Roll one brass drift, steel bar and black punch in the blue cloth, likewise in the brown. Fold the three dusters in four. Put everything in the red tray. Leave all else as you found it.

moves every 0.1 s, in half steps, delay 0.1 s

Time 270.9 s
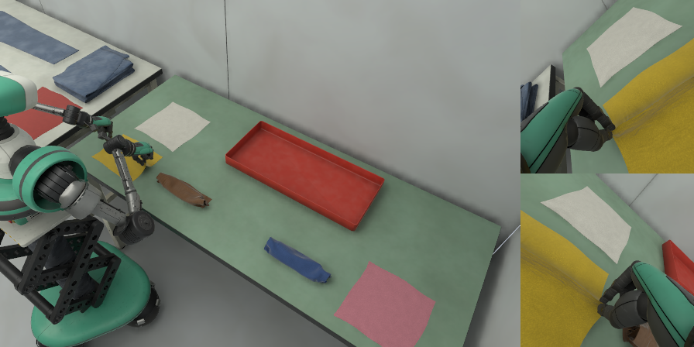C548 R383799534500600500556500583000t515538624i517551625m506545563r490543556l478542551e401776437 L339799568500600499442499419000t509457623i517450625m506455562r490457556l478458551e240745565

R513454517 L513454517
R515454518 L514454520
R516454520503500499500 L514456520503500499500
R516456522 L516454522
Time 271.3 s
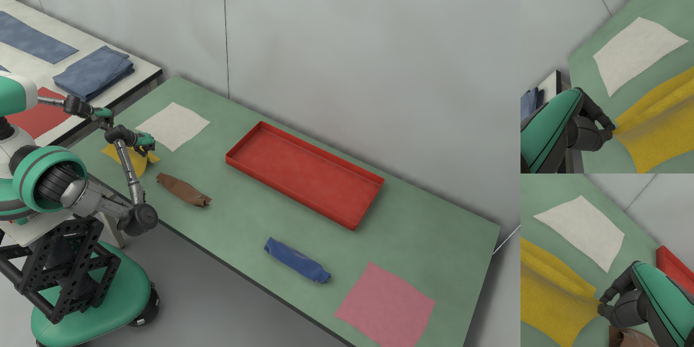C548 R386789538500600500556500583000t515538624i517551625m506545563r490543556l478542551e403774443 L342789572500600499442499419000t509457623i517450625m506455562r490457556l478458551e242742567

R518458523503500497500 L518458523503500499500
R519458525 L520460528503500499500
R523464527503500497500 L522464529503500497500
R522468529505500497500 L521466530506500496500
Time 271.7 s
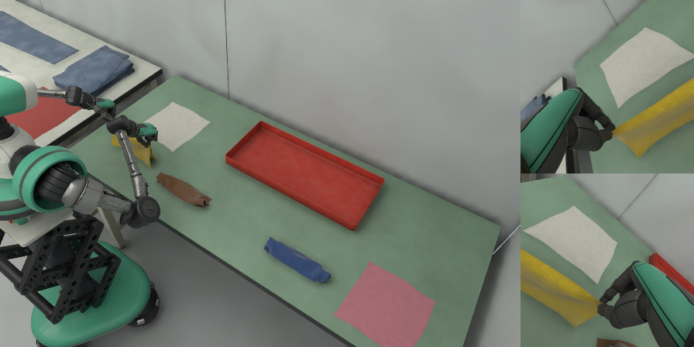C548 R390781543502600502556497583000t515538624i517551625m506545563r490543556l478542551e405772450 L346781577501600501442502419000t509457623i517450625m506455562r490457556l478458551e245740568

R523472531506500496500 L523472531506500496500e516488508
R525474532506500496500 L525474532506500496500
R525480532506500496500 L525478532506500496500
R524484529506500496500 L521484530506500496500
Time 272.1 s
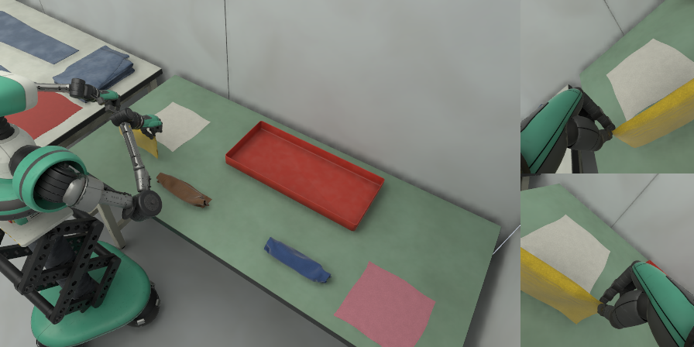C548 R395775549505600505556493583000t515538624i517551625m506545563r490543556l478542551e406769455 L351775584504600505442506419000t509457623i517450625m506455562r490457556l478458551e249738570

R518486523 L518490523
R512492515503500497500 L513492517503500497500
R506496508503500499500
hold
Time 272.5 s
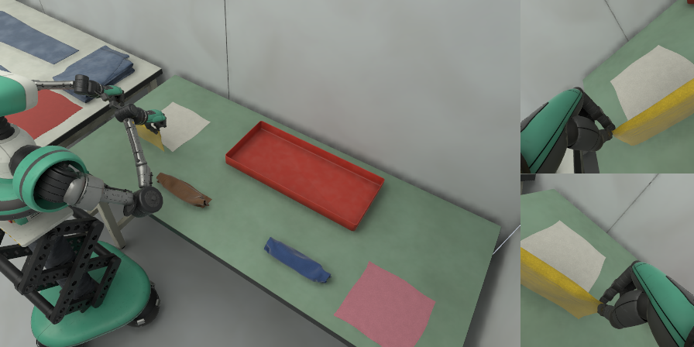C548 R399773554507599508556490583000t515538624i517551625m506545563r490543556l478542551e406768458 L354773588506600507442510419000t509457623i517450625m506455562r490457556l478458551e252738571

hold
hold
hold
L500500500
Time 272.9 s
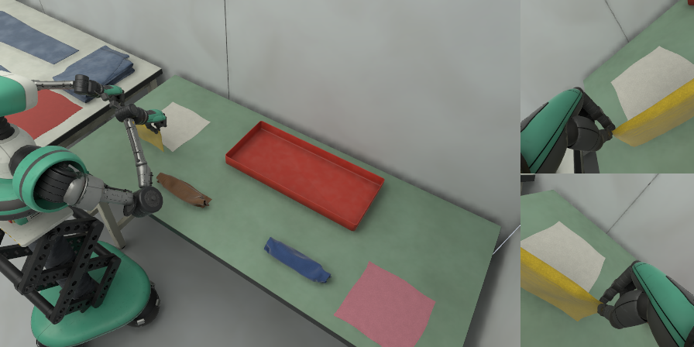C548 R399773554507599508556489582000t515538624i517551625m506545563r490543556l478542551e406768458 L354773588506600508442510419000t509457623i517450625m506455562r490457556l478458551e252738571

hold
hold
hold
hold
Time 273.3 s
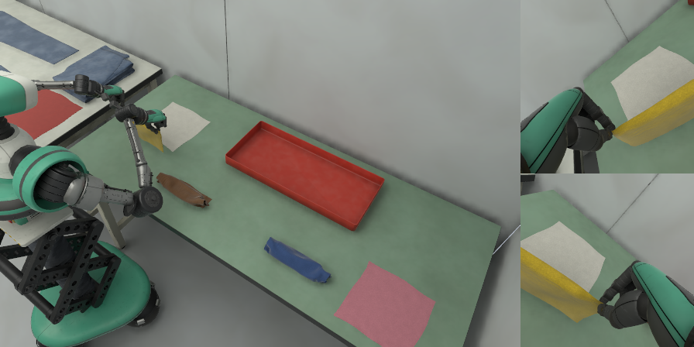C548 R399773554507599508556489582000t515538624i517551625m506545563r490543556l478542551e406768458 L354773588506600508442510419000t509457623i517450625m506455562r490457556l478458551e252738571

hold
hold
hold
hold
hold
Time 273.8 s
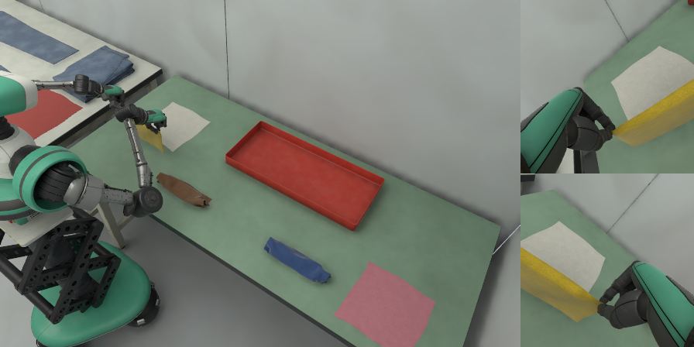C548 R399773554507599508556490582000t515538624i517551625m506545563r490543556l478542551e406768458 L354773588506600508442510419000t509457623i517450625m506455562r490457556l478458551e252738571

hold
R506500506 L506500508
R512500515503500499500 L512500515503500499500
R516500520505500497500 L514502520503500497500
R514506520506500496500 L514506520505500497500
